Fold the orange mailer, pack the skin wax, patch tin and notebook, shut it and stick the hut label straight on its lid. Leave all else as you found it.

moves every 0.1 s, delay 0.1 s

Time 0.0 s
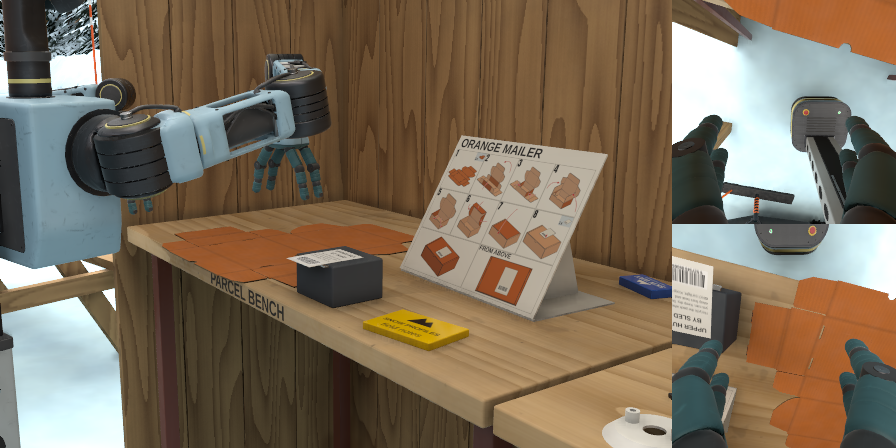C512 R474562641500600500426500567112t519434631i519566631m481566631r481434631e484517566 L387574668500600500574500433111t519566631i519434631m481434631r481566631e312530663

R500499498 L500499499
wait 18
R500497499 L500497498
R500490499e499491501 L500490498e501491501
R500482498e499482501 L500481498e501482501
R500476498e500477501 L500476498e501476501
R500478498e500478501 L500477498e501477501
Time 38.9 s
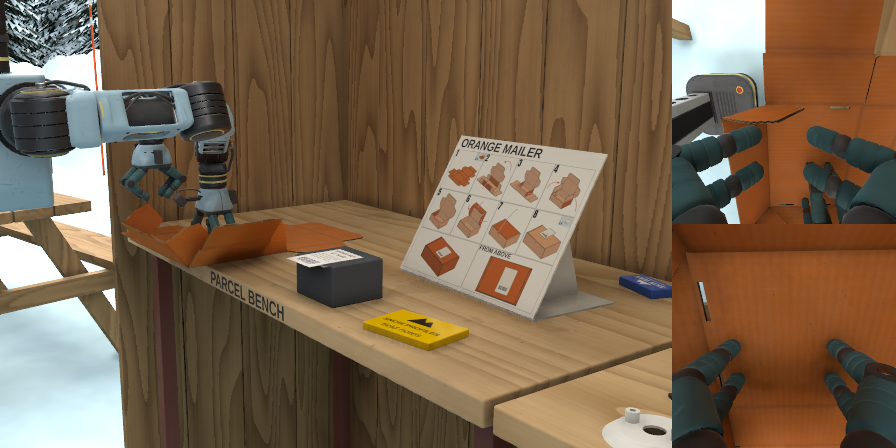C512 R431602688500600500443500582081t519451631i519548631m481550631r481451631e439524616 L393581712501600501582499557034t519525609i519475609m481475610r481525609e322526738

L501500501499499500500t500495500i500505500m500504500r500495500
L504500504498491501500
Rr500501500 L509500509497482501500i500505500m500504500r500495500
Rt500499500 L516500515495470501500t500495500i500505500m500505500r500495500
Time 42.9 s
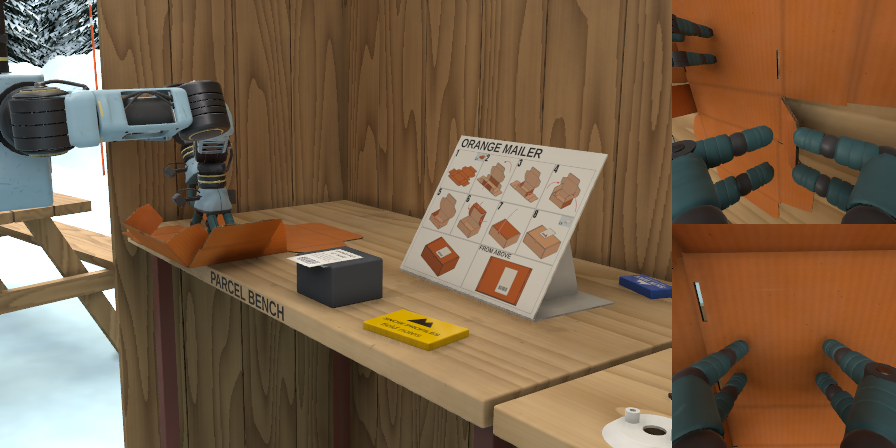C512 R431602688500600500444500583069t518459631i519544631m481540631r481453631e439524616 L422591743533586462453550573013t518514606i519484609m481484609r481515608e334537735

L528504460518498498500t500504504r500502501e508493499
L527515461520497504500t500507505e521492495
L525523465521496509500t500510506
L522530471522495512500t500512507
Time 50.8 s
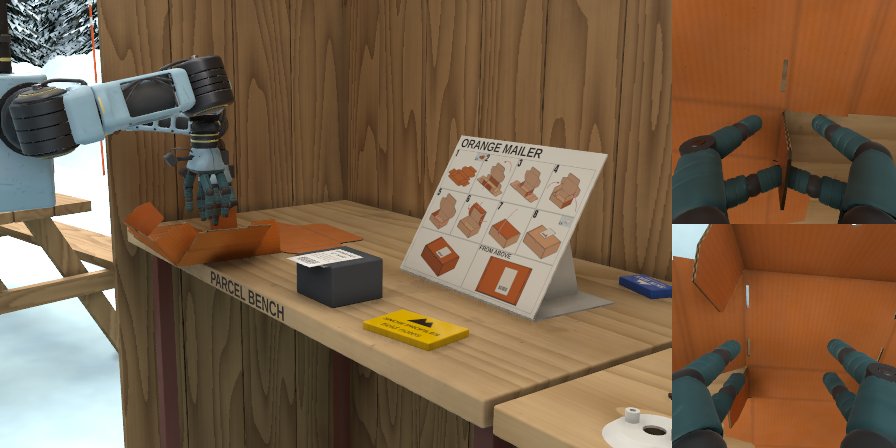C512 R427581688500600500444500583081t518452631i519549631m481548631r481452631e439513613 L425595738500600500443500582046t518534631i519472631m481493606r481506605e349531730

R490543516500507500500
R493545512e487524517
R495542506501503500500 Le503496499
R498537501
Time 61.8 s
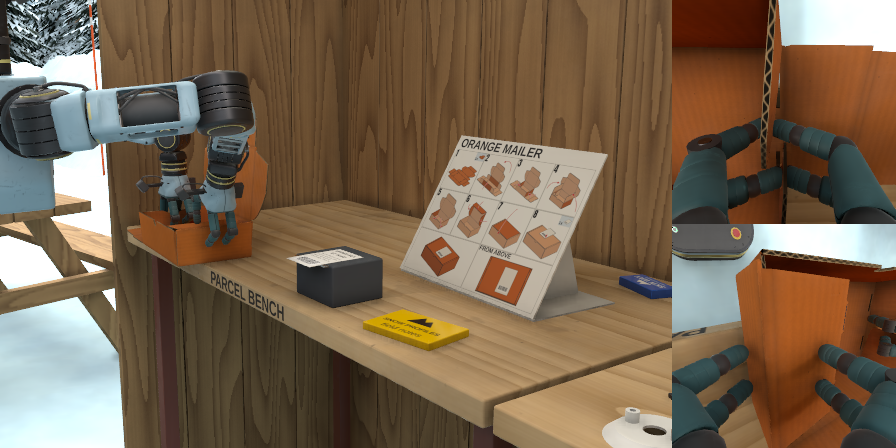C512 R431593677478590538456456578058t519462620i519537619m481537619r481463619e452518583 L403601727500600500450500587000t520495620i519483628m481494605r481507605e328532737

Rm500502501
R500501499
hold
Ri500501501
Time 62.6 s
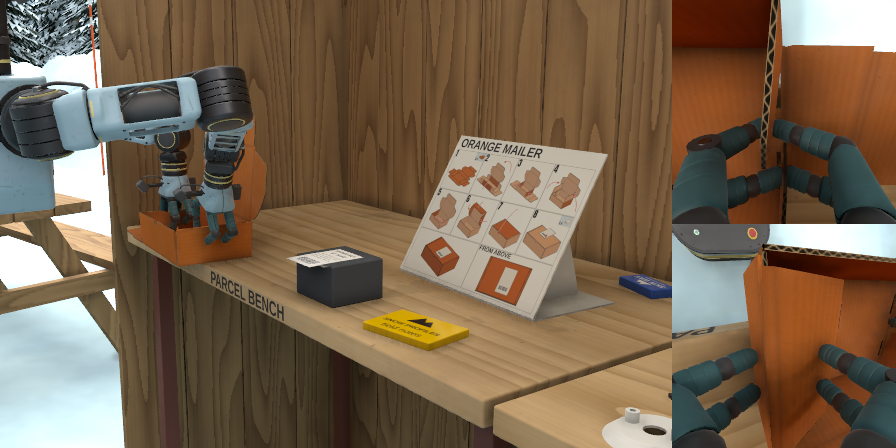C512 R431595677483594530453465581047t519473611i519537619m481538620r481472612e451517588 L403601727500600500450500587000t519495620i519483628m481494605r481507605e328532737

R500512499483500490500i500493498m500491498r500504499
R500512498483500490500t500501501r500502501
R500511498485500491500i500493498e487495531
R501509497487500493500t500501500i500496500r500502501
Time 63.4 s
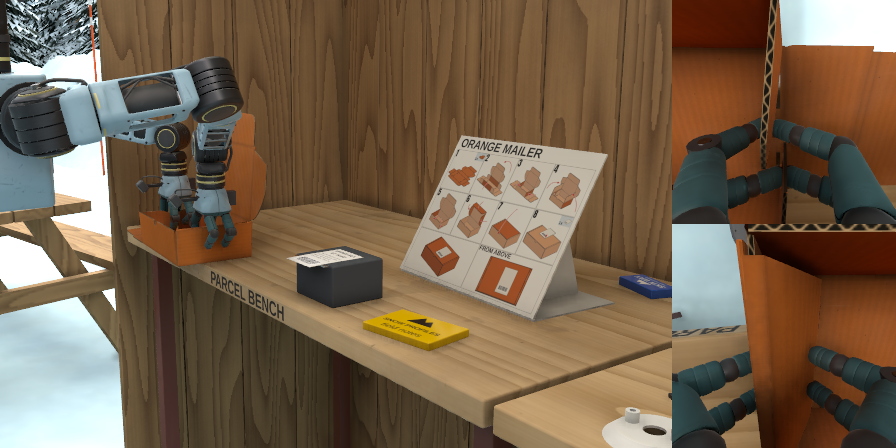C512 R432600675499600502450498587033t519478609i519527615m481528616r481478610e445514605 L403601727500600500450500587000t519495620i519483628m481494605r481507605e328531737

Rt500505497i500492494m500491493r500506496
R501500497499500500500t500505498i500494496r500506497
Rt500508498i500493495m500494495r500509497
Rt500508497m500494496r500510496
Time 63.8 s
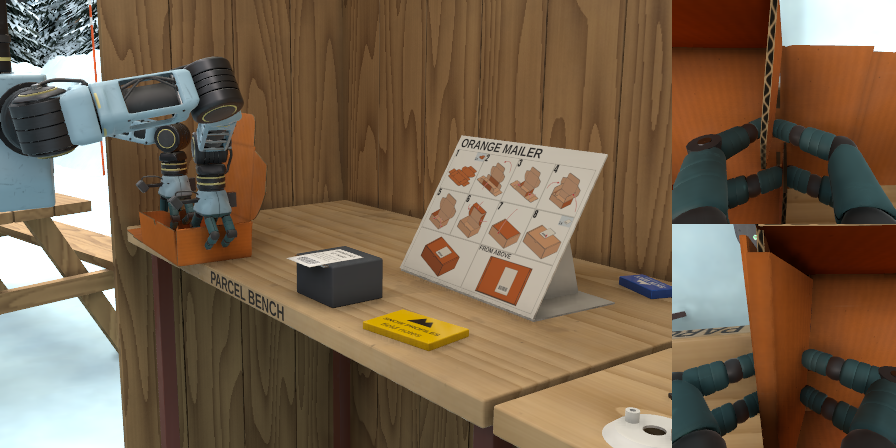C512 R433601674500600500450500587022t519482607i519521610m481521610r481482607e444514605 L403601727500600500450500587000t519495620i519483628m481494605r481507605e328531737

Rt500508497i500494496m500494496r500510496
Ri500495498m500496498
Rt500504499i500498499m500498500r500505498
Rt500502499i500500501m500500501r500503499
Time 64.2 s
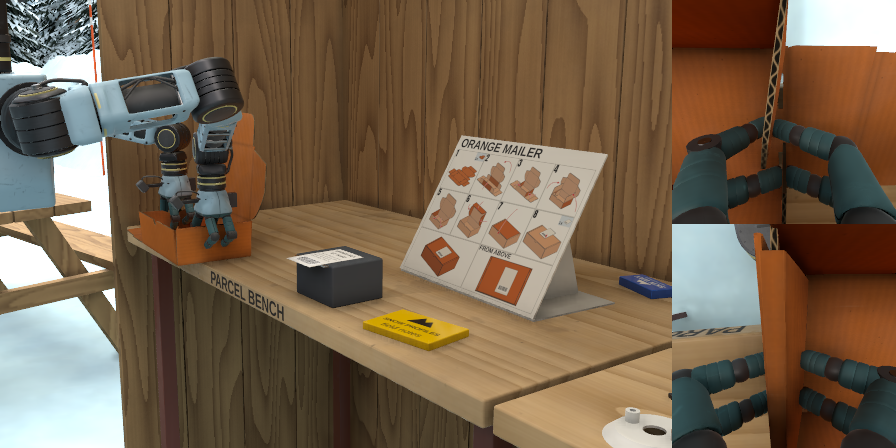C512 R433601674500600500450500587016t519487606i519519608m481519608r481487606e444514605 L403601727500600500450500587000t519495620i519483628m481494605r481507605e328531737

Rt500503498i500499500r500504498
R500499498t500507494i500491495m500491495r500510492
R500499497t500508494i500489494m500490494r500511491
R501500496t500509493i500487493m500488494r500512490
R501500496r500512491
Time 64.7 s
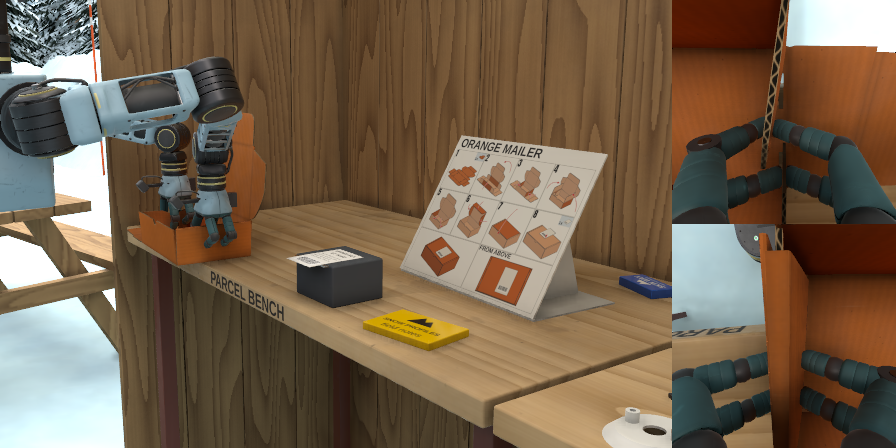C512 R433601674500600500450500587014t519489606i519519608m481519608r481489606e445514605 L403601727500600500450500587000t519495620i519483628m481494605r481507605e328531737

R501501496t500508494m500489495r500512490
R501501496t500507494i500490495
Rt500506494i500492497m500493497
R500501498t500508493i500490496m500491496r500512490
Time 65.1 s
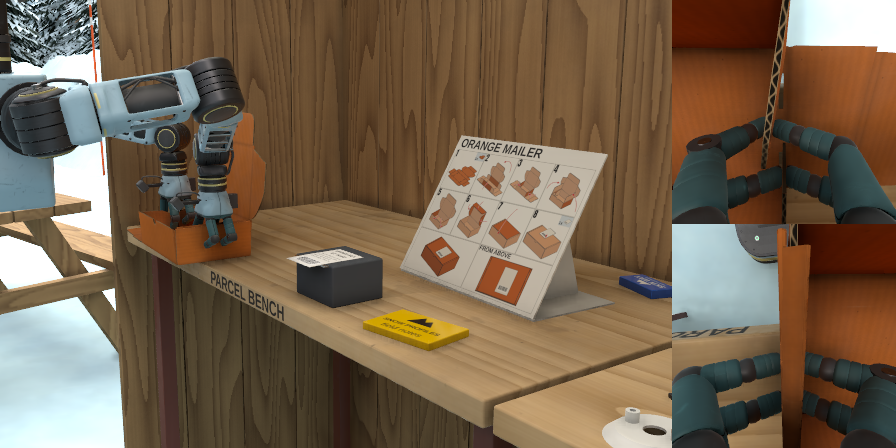C512 R433602673500600500451500587004t519493604i519514607m481514607r481493604e445514604 L403601727500600500450500587000t519495620i519483628m481494605r481507605e328531737

Rt500509493m500490497
Rt500508492i500489494m500489495r500512489
Rt500508492i500488493r500512488
Ri500487493m500488494
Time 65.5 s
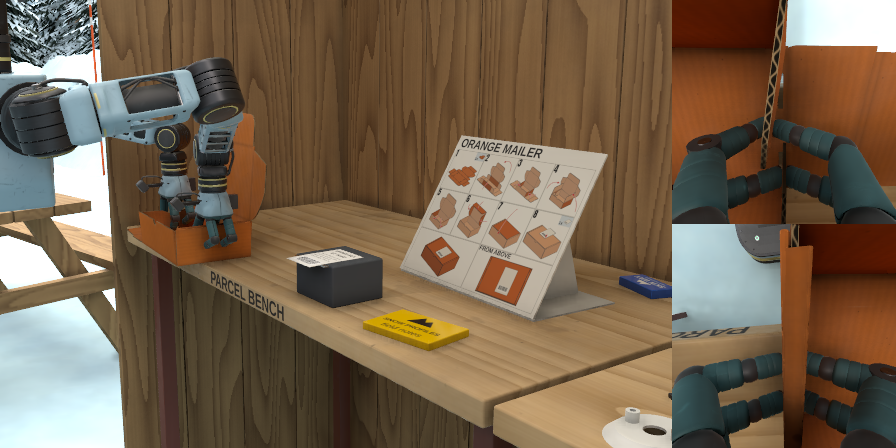C512 R433602673500600500450500587003t519494604i519514608m481514608r481495604e445514604 L403601727500600500450500587000t519495620i519483628m481494605r481507605e328531737

Rt500509491m500487493r500513486
Ri500486492
hold
Rt500509490i500485491m500486492r500514485
R499499498
Rt500510489r500514484
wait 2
R500502499497500498500t500509490i500487493m500487494 Lt500485486i500517494m500507495r500493495
R499504499494500497500t500507492i500491497m500492498r500511488 Lt500495495i500506498m500503498r500498498
R499509499491500495500t500505495i500496500m500496500r500508492 L500500499t500501500i500500502m500499500r500501500
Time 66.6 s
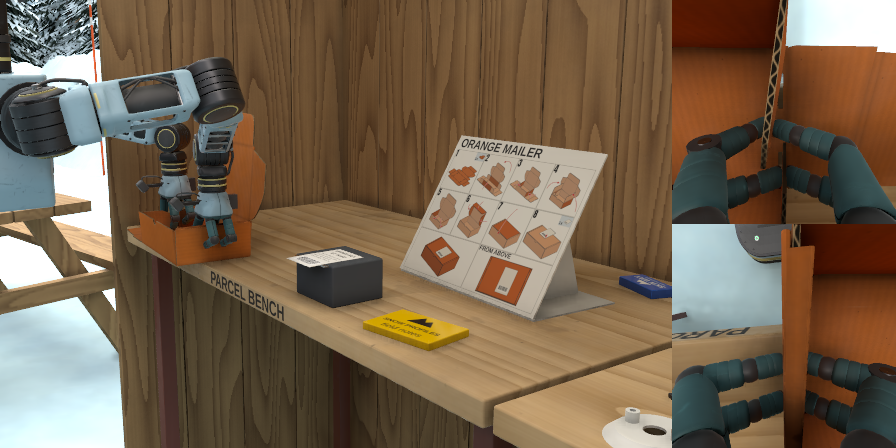C512 R433602673500600500451500587003t519495604i519514608m481514608r481495604e445514604 L403601727500600500450500587000t519495620i519483628m481494605r481507605e328531737

R499515499490500494500t500503497i500497500m500498500r500506494 L500498499t500504500i500498503m500497500r500503500
R499519499492500495500t500502499i500498500m500499500r500504496 L500497499t500505500i500496503m500495500r500504500
R499522499t500499503i500496497m500496497r500500502 L500495500500500500500t499526496i500473504m500484502r500516502
R499522500i500497497m500497497r500499505 L500489500t499528492i500470502m500484503r500516503
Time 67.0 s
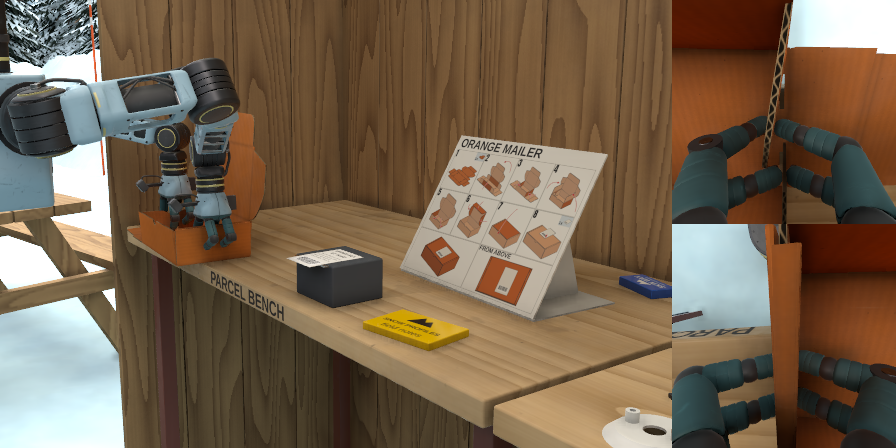C512 R434603672505600492451510587004t519494604i519515608m481515609r481495602e442515609 L403601727500600500450500587003t519500620i519480630m481491605r481510606e328531737

R499520500t500499503i500498498r500499505 L500481501t500519492m500488503r500512503
R500513499i500500501m500500501 L500466500t500507494i500489498
Ri500500501m500500501 L499453499499500500500t500501497i500499498m500498502
Rr500501501 L495446502496500498500t500500497i500504498
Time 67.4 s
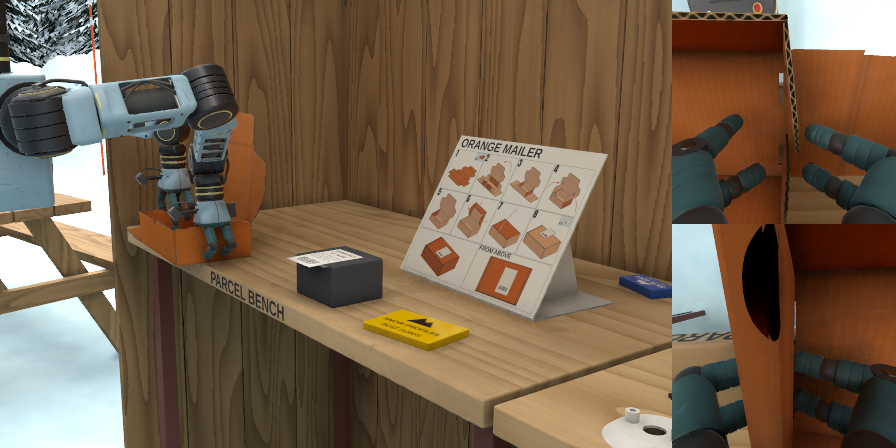C512 R433607672506599490451512587005t519492607i519514606m481514606r481492606e442517611 L403595727500600500450500587056t519525612i519452633m481476608r481524609e328529737

Rt500500501 L489446505491500495500i500507495
L482458509485500492500t500500499i500508489
Ri500500501m500500501 L477473510481501490500i500509487
L482487508485501492500i500512486
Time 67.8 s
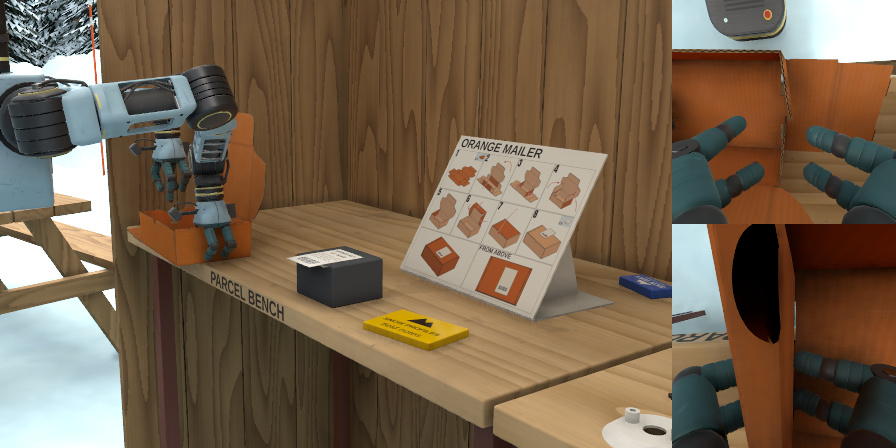C512 R433607672506599490451512586006t519491608i519514606m481514607r481491607e442518611 L400578728505600492450509586049t519525609i519459628m481475610r481525609e321525738

Li500511488
R500509498r500501500 L497499501i500509491
L500500500499500500500i500506494
hold
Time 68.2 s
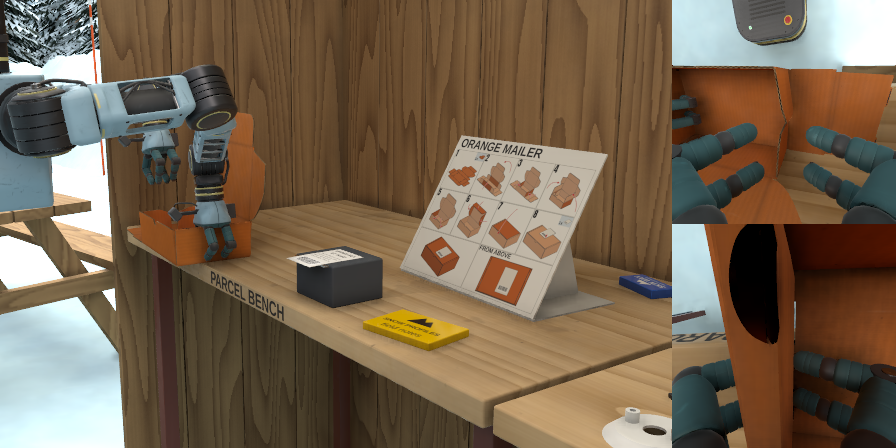C512 R433607672506599490451512586007t519491608i519514607m481515608r481491607e442518611 L395575730512597480452524585037t519525610i519472613m481475610r481525609e312526738

hold
hold
R500505498t500502498i500498498m500498498r500503498 L501500499
R501501496t500503497i500495497m500495497r500505497
R507500488499499500500e503494494
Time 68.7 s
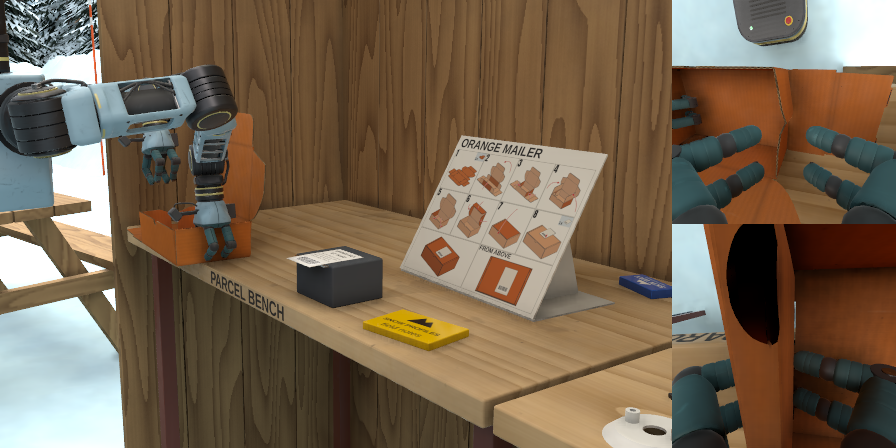C512 R433607672506599490451512586007t519491608i519514607m481514607r481491607e442518611 L395575730512597479452524584033t519525610i519475610m481475610r481525609e312526738

R516500478t500504498i500494497m500494497r500506497
R525501466499498500500r500505497
R530501458500498500500 L499499496
R533501454500497500500 L498505490498499499500
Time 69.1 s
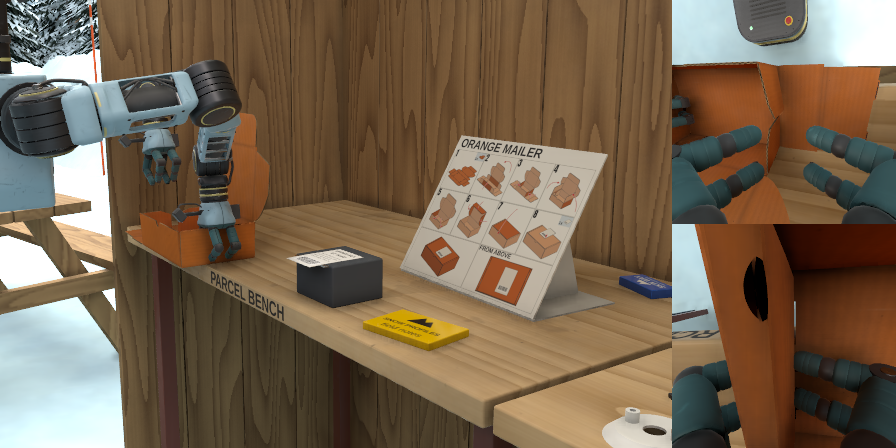C512 R437607668507599489450512586005t519492608i519513607m481514607r481493607e444515607 L395575730512597479452524584033t519525610i519475610m481475610r481525609e312526738

R533501454499497500500 L497511484496499498500e494501500
R534501455499497500500e514503457 L496516479495498497500
R533501455499497500500e512505457 L496517477494498497500
R534501454e511511452 L496517476494498496500
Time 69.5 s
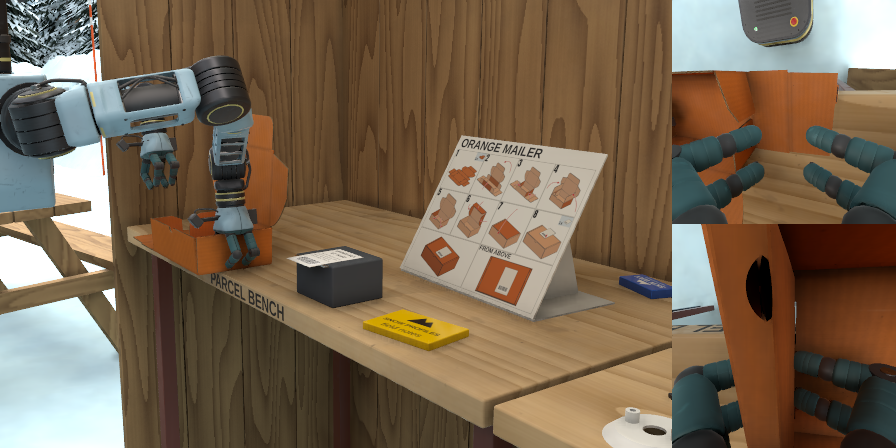C512 R448607653507599490447512584005t519492608i519513607m481514607r481493607e450514593 L395578726514596476452528583033t519525610i519475610m481475610r481525609e310526738

R534501454499498500500e508511453 L496517476494498496500
R533501456499498500500e505510457 L496518476494498496500
R530502460499497500500e502506465 L495518476494498497500
R521506471498498499500e501506479 L495518476494498497500
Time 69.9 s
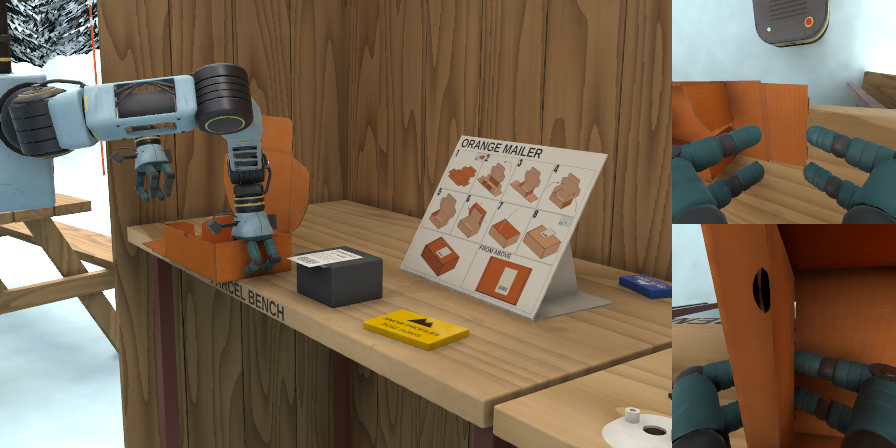C512 R459607639507599490445512583005t519492608i519513607m481514607r481493607e453517577 L394584718519594470451535580033t519525610i519475610m481475610r481525609e307528737

R511509484e501508493 L495518476494497496500
R504510493498500499500 L496517476494497496500
L496518476494498496500
L497518476494498497500
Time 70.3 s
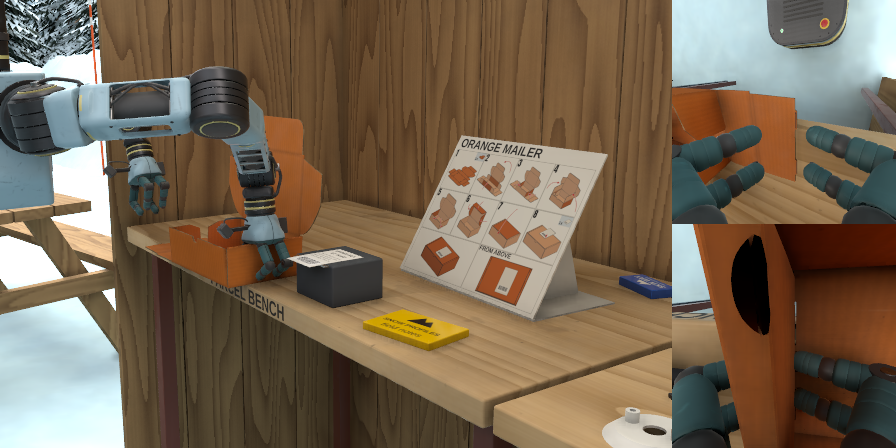C512 R464607633508599489443514581004t519493608i519513607m481514607r481493607e453518571 L392589711524590465450543576033t519525610i519475610m481475610r481525609e304529737

L498516477494498497500
L499511484
hold
L501502496499500499500
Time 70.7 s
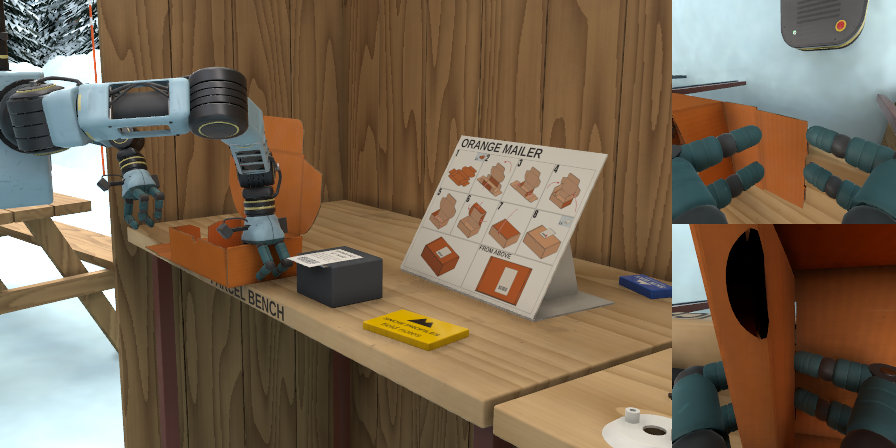C512 R464607633508599489444514581004t519493607i519513607m481514607r481493607e453518571 L391595704528587459450549572033t519525610i519475610m481475610r481525609e302531736

hold
hold
hold
R502509495498500499500 L501513499499499500500
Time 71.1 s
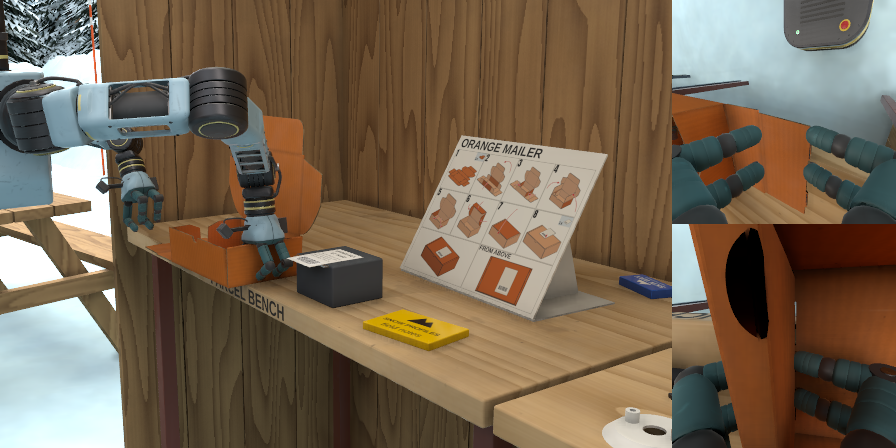C512 R464607633508599489444514581004t519493607i519513607m481514607r481493607e453518571 L391596703529586459451551571033t519525610i519475610m481475610r481525609e302531736

R502509495497500499500 L502526499498498499500
L504536497497497498500
R502509496498501499500 L506536494497498498500
L511524487
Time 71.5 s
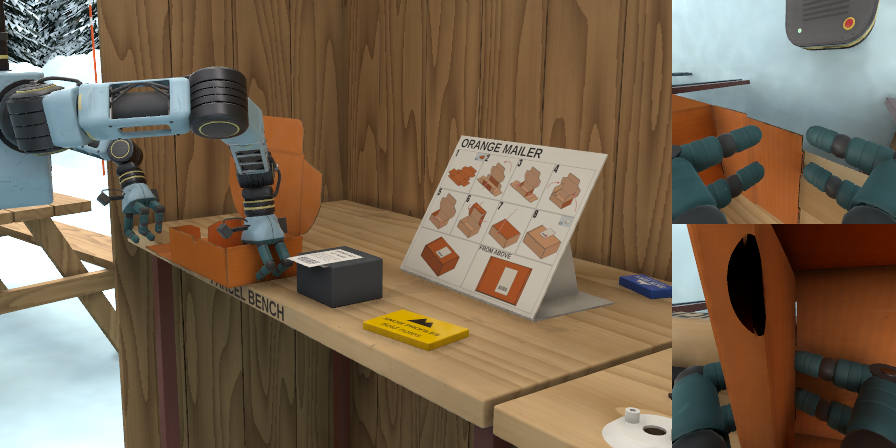C512 R464607633509599487444516581004t519493607i519513607m481514607r481493607e453518572 L392604703531585457450553569033t519525610i519475610m481475610r481525609e303533736

L515509481
L517490482503499501500
L518476488505499502500
L523468496504500502500
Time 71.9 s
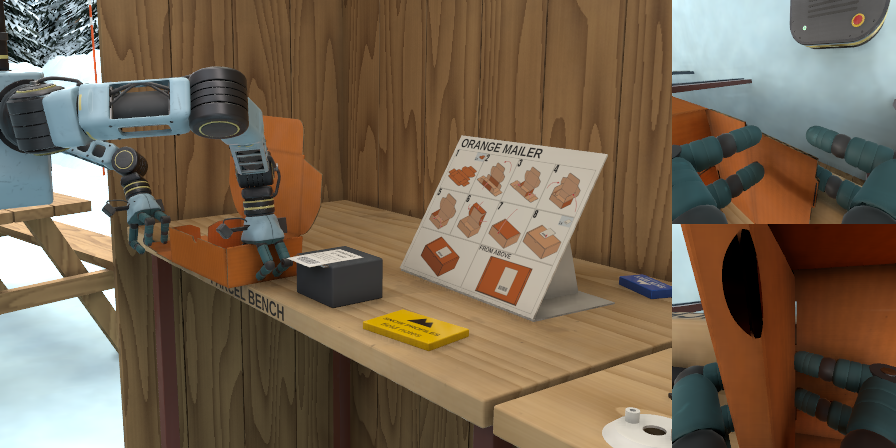C512 R464607633510599487444516581004t519493607i519513607m481514607r481493607e453518572 L396606698531585457450553568033t519525610i519475610m481475610r481525609e307537736

L529465501
L533459499e526487503
L532452493e527486502
L530448481501500501500e531482501
